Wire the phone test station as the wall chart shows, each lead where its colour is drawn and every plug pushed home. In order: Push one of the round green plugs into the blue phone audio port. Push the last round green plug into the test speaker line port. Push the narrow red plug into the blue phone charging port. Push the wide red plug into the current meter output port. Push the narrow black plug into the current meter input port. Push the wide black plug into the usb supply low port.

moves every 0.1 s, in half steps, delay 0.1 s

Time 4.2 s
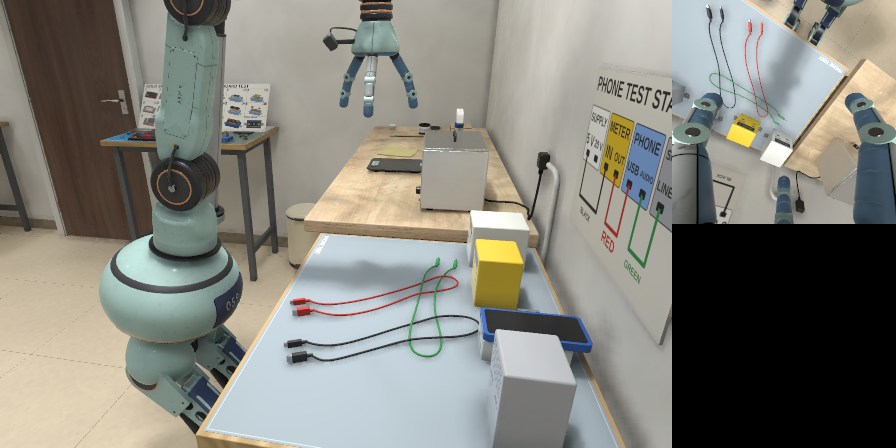C523 R522530473499600500523500597142t500418647i571541647m429541647e437480488

hold
hold
hold
hold
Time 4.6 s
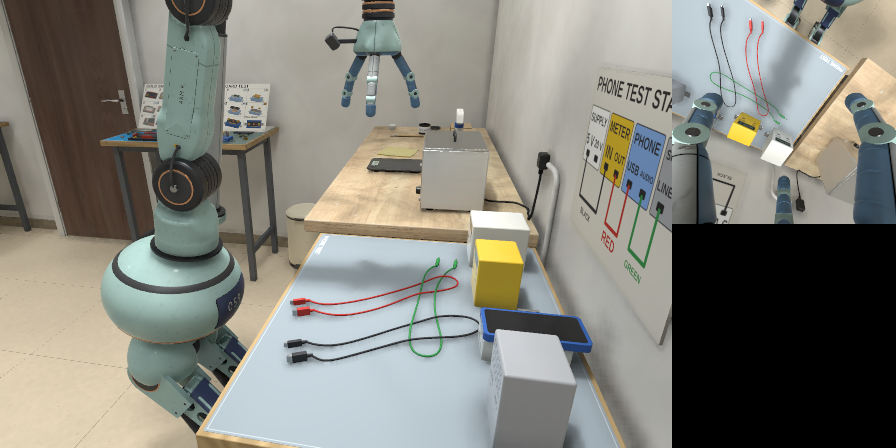C523 R523530473500600500523500597142t500418647i571541647m429541647e439480488

hold
hold
hold
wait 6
R508518501502498500500t500502500i498499500m502499500
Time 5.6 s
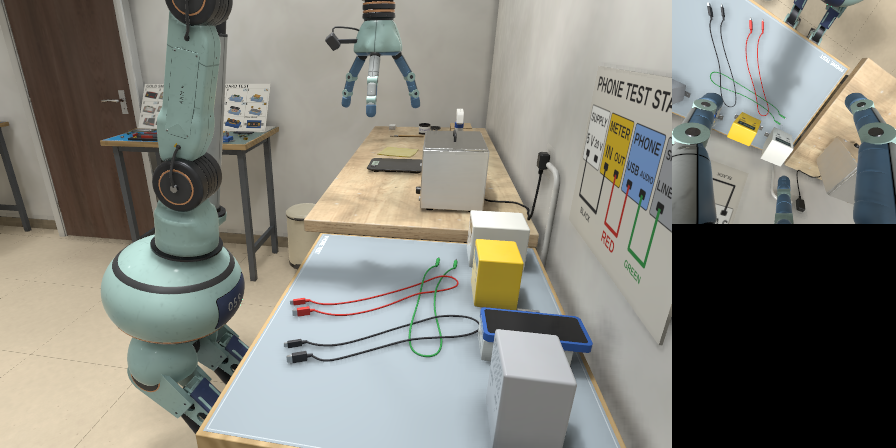C523 R523530473500600500523500597142t500418647i571541647m429541647e439480488

R517538504502494498500t500512500i490494500m510494500
R520546504502492498500i490494500m510494500
R520548504502492498500t500510499i491495499m509495499
R520548504502494498500t500507499i491495499m509495499
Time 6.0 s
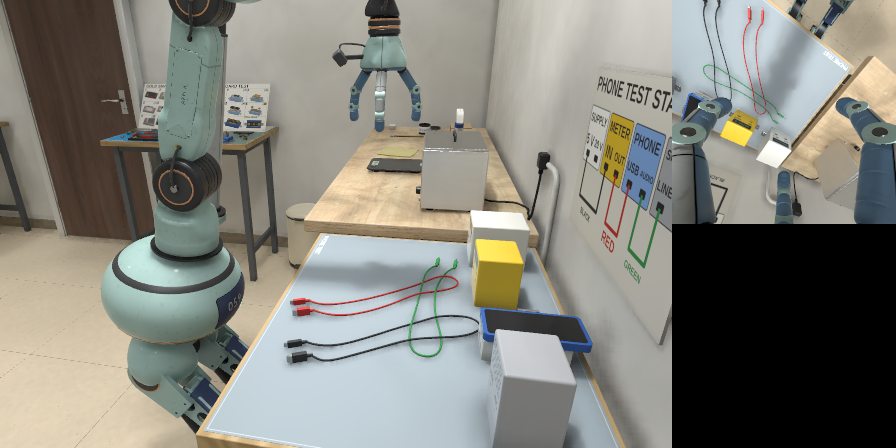C523 R526538474501600501519499598125t500429647i561535647m439535647e440480487

R521550506504494498500t500506500i490495500m510495500
R521550506504492498500t500505500i489494500m511494500
R520550504502492498500t500506500i489494500m511494500
R520548504502492498500t500507500i490494500m510494500
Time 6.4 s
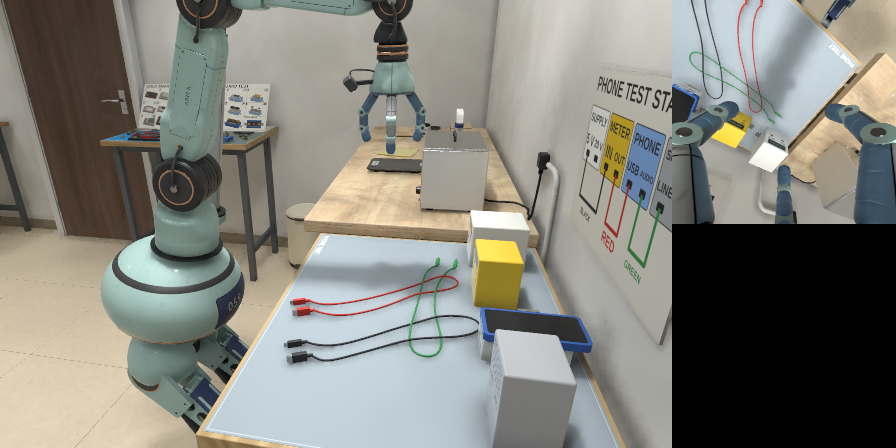C523 R531549475502600504513496599103t500437646i549529647m451529647e444481487

R522548504504492498500t500508500i490494499m510494499
R522548504504492498500t500509500i490494495m510494495
R520550504502494498500t500509500i490494491m510494491
R521550506502494498500t500509500i488493487m512493487
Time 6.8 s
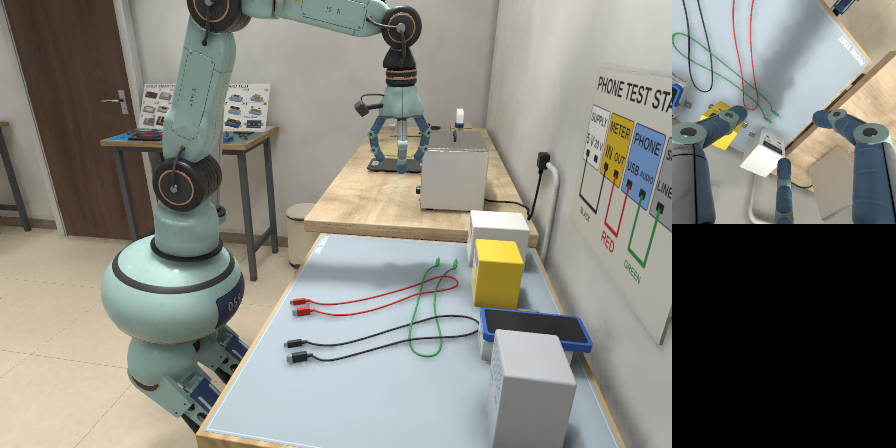C523 R536560476502600506507494600076t500447646i536521644m464521644e449483486

R521550506502492498500t500511496i490494491m510494491
R520550504504492498500t500512492i490494495m510494495
R520548504504492498500t500512489i491495498m509495498
R522548504502492498500t500513490i495497499m505497499
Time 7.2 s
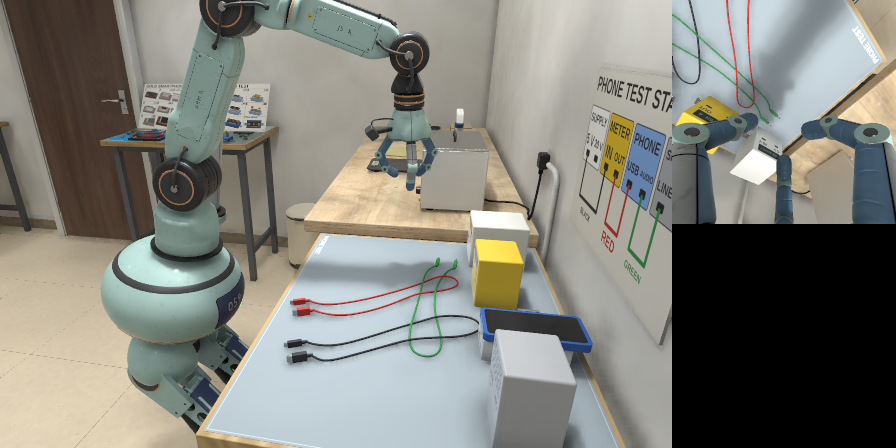C523 R540570477503600508502492600046t500461641i524514633m476514633e455485485

R522550504502492498500t500510494i495497500m505497500
R520550504504494498500t500507497i496498500m504498500
R520548504504494498500t500505499
R520548504502492498500t500504500
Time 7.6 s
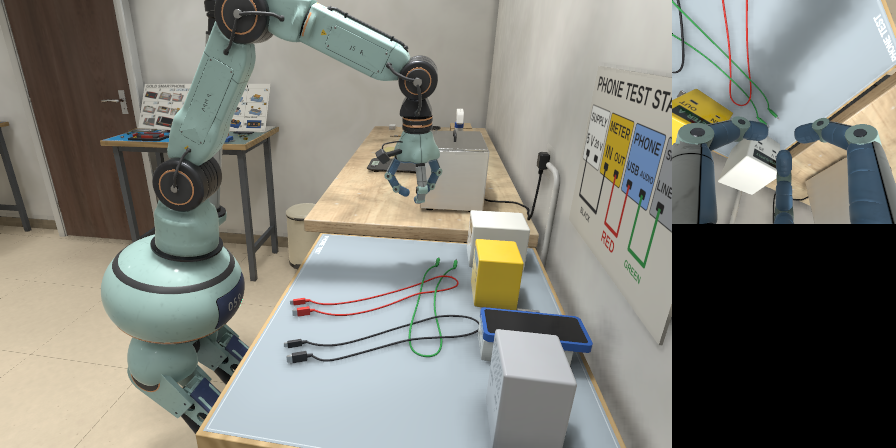C523 R545581478504599511496489599029t500473633i518510633m482510633e462488484

R521550506502492498500t500505500
R521550506502492498500t500503499i498499499m502499499
R520550504502494498500t500505498i495497497m505497497
R522548504504494496500t500501499i499499499m501499499
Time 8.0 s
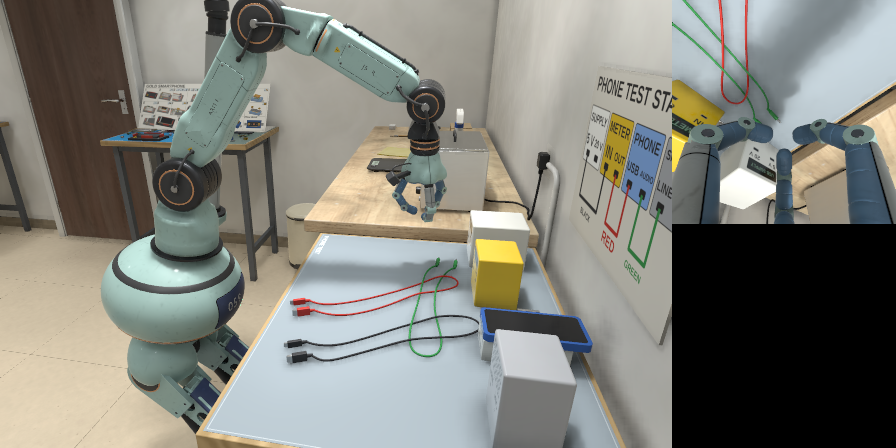C523 R550592479504599512490488599023t500479632i516509632m484509632e469492483

R520548504504492496500t500503499i497498498m503498498
R520550504502492498500t500501501i503501502m497501502
R520548504502494498500
R520546504502494498500i503502502
